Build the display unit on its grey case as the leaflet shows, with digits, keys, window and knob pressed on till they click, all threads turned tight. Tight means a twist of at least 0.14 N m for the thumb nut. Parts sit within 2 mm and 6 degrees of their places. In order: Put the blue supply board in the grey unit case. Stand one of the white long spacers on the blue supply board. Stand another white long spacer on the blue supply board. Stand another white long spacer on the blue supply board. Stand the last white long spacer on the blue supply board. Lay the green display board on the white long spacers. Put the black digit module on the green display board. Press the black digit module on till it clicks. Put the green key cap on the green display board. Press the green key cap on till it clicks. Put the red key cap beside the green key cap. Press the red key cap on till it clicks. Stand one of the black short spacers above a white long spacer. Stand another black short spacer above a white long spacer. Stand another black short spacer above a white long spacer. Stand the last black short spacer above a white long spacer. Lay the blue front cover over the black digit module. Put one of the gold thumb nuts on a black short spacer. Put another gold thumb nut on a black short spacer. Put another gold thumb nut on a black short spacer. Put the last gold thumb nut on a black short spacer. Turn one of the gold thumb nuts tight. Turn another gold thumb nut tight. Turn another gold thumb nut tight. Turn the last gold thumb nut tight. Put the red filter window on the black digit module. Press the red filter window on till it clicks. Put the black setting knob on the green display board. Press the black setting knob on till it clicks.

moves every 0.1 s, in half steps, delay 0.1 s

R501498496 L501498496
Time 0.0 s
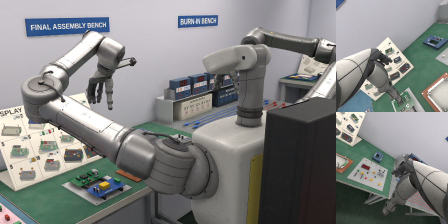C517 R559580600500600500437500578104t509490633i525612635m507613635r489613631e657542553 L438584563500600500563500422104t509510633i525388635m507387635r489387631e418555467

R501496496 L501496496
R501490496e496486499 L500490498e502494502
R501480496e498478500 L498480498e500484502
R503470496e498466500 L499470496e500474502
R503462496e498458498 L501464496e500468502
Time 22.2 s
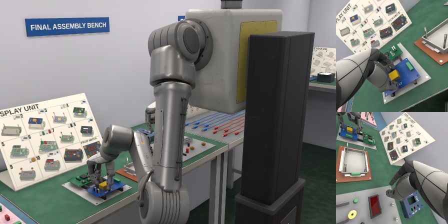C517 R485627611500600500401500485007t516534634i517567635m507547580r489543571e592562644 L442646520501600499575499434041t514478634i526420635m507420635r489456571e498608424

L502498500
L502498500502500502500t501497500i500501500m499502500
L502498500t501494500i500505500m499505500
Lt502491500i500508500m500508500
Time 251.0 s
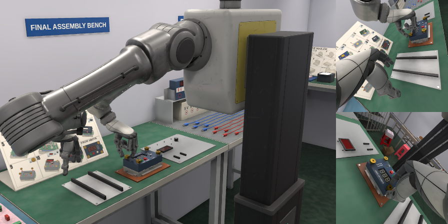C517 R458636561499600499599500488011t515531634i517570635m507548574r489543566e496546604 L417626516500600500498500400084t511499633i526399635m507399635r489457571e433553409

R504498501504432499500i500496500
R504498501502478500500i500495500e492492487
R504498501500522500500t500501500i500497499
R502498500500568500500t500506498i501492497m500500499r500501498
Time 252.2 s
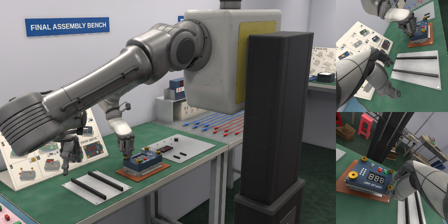C517 R458636561500600501542501409005t516535634i517565635m507547573r489544564e513549624 L417626517500600500498500400084t511499633i526399635m507399635r489457571e433553408

R504498503498564502500t501512496m500500497r500501497
R504498501498536502500t501512496m500500497r500501498
R504498501498514502500t500512496m500501498
Rt501512497m500501498r500502499
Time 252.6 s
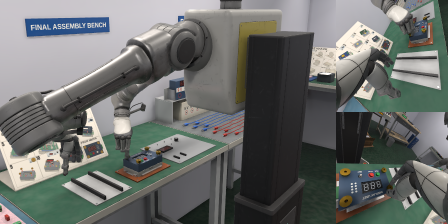C517 R458636561500600500506500400005t516535634i517565635m507547569r489545561e518547630 L417626516500600500498500400084t511499633i526399635m507399635r489457571e433553408

Rt500512497m500501499
R502498498500498500500t500509497i501491497
R502498498500488500500t500503499i500497499r500499500
R502496498500474500500t500500499i500501500m500499501r500499501
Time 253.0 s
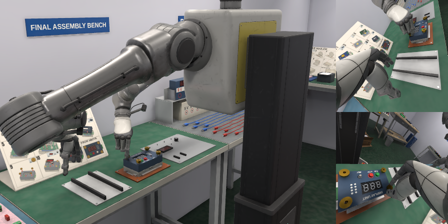C517 R458636561500600500505500400005t516535634i517565635m507548568r489547560e519547630 L417626516500600500498500400084t511499633i526399635m507399635r489457571e433553409

R502496500502444500500
R504496501502418500500t500499500i500501500e441502442
R502496498500398500500
R502498498500386500500t500498500i500501499e423494412
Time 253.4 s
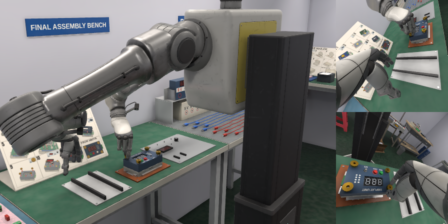C517 R458636561500600500540500408008t516533633i517567636m507547569r489546561e512548623 L417626517500600500498500400084t511499633i526399635m507399635r489457571e433553409

R504498501502380500500
R504498503504378499500t500499500
R504498501502376498500i500502500m500500502r500499502e447486418
R504500501502380500500t500500501i500501501m499500512r500498510
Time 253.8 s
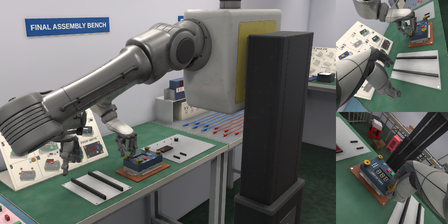C517 R458636561499600499594500467010t516532633i517568635m507547569r489546561e499547607 L416626516500600500498500400084t511499633i526399635m507399635r489457571e433553409

R504500501504402501500t500503501i500498501r500498510
R504498501504432501500e479486468
R502498500502478500500t501505500i500494500
R502498502502522500500t500502499i500497499
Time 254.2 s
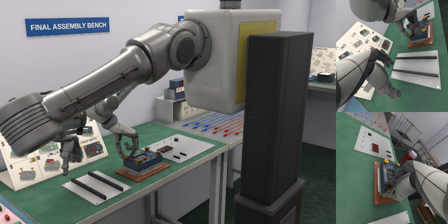C517 R458636561500600500594500535008t516533635i517568636m506547580r489544571e493544598 L417626516500600500498500400084t511499633i526399635m507399635r489457571e433553409

R502498500500568500500t501507498i501492498m500500498r500500498
R502498500500598500500t501512496i502488496m500500496r500500497e525518535
R502498502500614500500t501514496i502487495r500500497
R502498502500618500500t501514496i502486495m500500497r500500497e544514564
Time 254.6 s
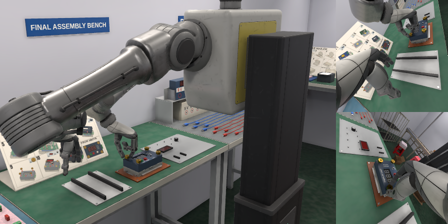C517 R458636561500600500600500497005t516535634i517565635m506548578r489544570e495546602 L417626517500600500498500400084t511499633i526399635m507399635r489457571e433553409

R502496500498618502500t501514496m500500497r500500497
R504496501498616502500t501514496i502487496m500500497r500500497e564508581
R504498501498610502500t501514496m500500497r500500497
R502498500498602500500t501514496m500500497r500501497
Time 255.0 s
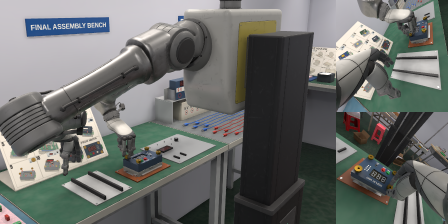C517 R458636561500600501566501425005t516535634i517565635m507548575r489544566e506548617 L417626517500600500498500400084t511499633i526399635m507399635r489457571e433553409

R502498500498586502500t501514496m500500497r500501497e556498556
R504498501498562502500t501511497i502490497
R504496501498524502500t500504499i500497499m500500501r500499501
R504498499498488502500t500499500i499500500m500500502r500499502
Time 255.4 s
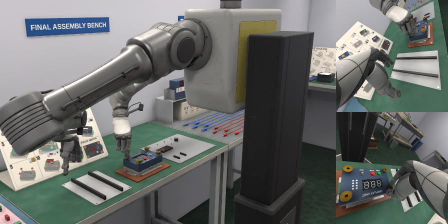C517 R458636561500600501512501401005t516536634i517565635m507548571r489545562e517547628 L417626517500600500498500400084t511499633i526399635m507399635r489457571e433553409

R502498498500448502500
R502496498500418500500t500499500i500501500e441504442
R502496498500396500500t500499500
R502496498500384500500t500497499i500502499e423494412
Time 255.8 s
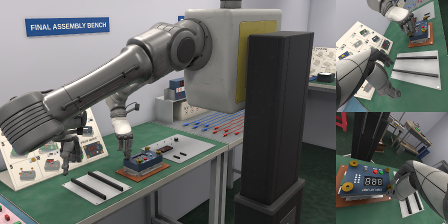C517 R458636561500600500548500412008t516533634i516568636m507548573r489544564e509549620 L417626517500600500498500400084t511499633i526399635m507399635r489457571e433553409

R504496501502378498500t500497500i500502499
R504498501504378499500t500498500e434486410
R504498501502378500500m500500501r500500501
R504498501502380500500t500502500m500499507r500500507e456482434
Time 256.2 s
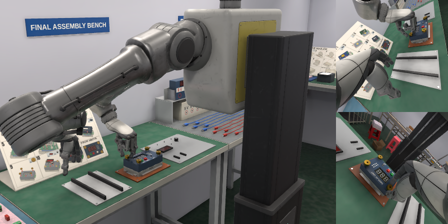C517 R458636561500600499598500478012t515531634i517569635m507548573r489544564e496546604 L417626516500600500498500400084t511499633i526399635m507399635r489457571e433553409

R504498501502402500500t501505500i500498500
R504500501504430501500
R502498500502476500500t501504500
R502498500502522500500t500499500i500497501
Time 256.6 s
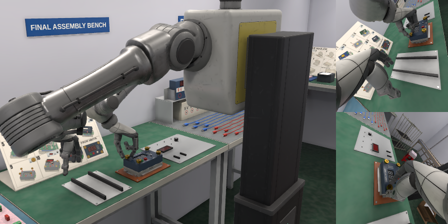C517 R458636561500600499594500535008t516534634i517569635m507547580r489544571e493544598 L417626516500600500498500400084t511499633i526399635m507399635r489457571e433553409

R504498501500570500500t500501500i500501500e512512516
R502498502500600500500t500506499i500496499m500500499r500500499
R502498502500614500500t501513497i501490497m500500496r500500497
R504498501500618500500t502515496i502486496e548518567
